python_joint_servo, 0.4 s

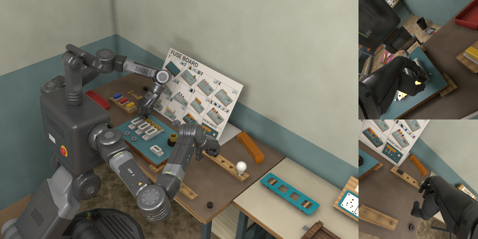R joints 102 104 -79 130 83 -70 28, 359 -416 172, 0 0 -100, 100 0 0, 15, tips 18 25 107, 17 68 108, 6 43 74, -10 40 66, -21 39 60. L joints 100 16 -101 76 126 -103 -124, 429 70 75, 0 0 -100, 100 -8 0, 27, tips 16 -25 124, 24 -67 126, 6 -67 125, -10 -42 56, -22 -42 51. Torso joints 223. Base. Camera -507 -1193 1272, 53 58 -62, 74 -67 1
right.servo_j([1.780, 1.808, -1.387, 2.265, 1.440, -1.225, 0.492])
right.gripper.move(0.015)
right.move_thumb(0.018, 0.025, 0.107)
right.move_index(0.017, 0.068, 0.108)
right.move_middle(0.006, 0.043, 0.074)
right.move_ring(-0.010, 0.040, 0.066)
right.move_little(-0.021, 0.039, 0.060)
left.servo_j([1.747, 0.278, -1.767, 1.325, 2.205, -1.796, -2.172])
left.gripper.move(0.027)
left.move_thumb(0.016, -0.025, 0.124)
left.move_index(0.024, -0.067, 0.126)
left.move_middle(0.006, -0.067, 0.125)
left.move_ring(-0.010, -0.042, 0.056)
left.move_little(-0.022, -0.042, 0.051)
torso.move(0.223)
base.move(0.000, 0.000, 0.000)

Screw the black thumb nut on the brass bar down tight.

right.servo_j([1.780, 1.807, -1.387, 2.266, 1.439, -1.226, 0.495])
right.gripper.move(0.016)
right.move_thumb(0.018, 0.026, 0.107)
right.move_ring(-0.010, 0.040, 0.065)
right.move_little(-0.021, 0.039, 0.059)
left.servo_j([1.741, 0.383, -1.742, 1.390, 2.268, -1.635, -1.894])
left.gripper.move(0.031)
left.move_thumb(0.016, -0.024, 0.124)
left.move_index(0.024, -0.071, 0.125)
left.move_middle(0.006, -0.070, 0.125)
left.move_ring(-0.010, -0.041, 0.062)
left.move_little(-0.021, -0.039, 0.057)
